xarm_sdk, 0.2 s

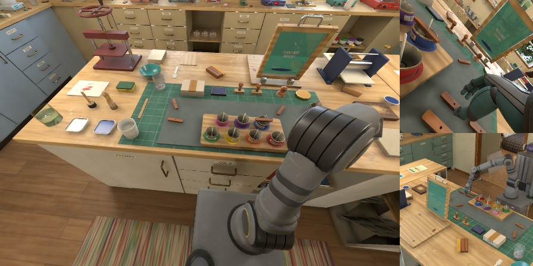R 416 -255 57, 0 0 -100, 100 1 0, 27, tips 13 19 105, 20 59 106, 5 59 105. Base. Head 6 54. Camera 12 166 572, 58 6 -81, 10 -99 0
arm.set_servo_cartesian([415.6, -255.3, 56.7, -180.0, 0.1, 90.3])
arm.set_gripper_position(290)
arm.move_thumb(12.6, 19.0, 105.0)
arm.move_index(20.1, 59.1, 105.9)
arm.move_middle(5.1, 59.2, 105.4)
base.move(0.0, 0.0, 0.0)
head.move(5.8, 54.5)

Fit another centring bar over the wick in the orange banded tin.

arm.set_servo_cartesian([415.8, -255.1, 54.6, -180.0, 0.1, 90.3])
arm.move_thumb(12.8, 19.4, 105.0)
arm.move_middle(5.1, 58.4, 105.4)
base.move(0.0, -0.1, 0.0)
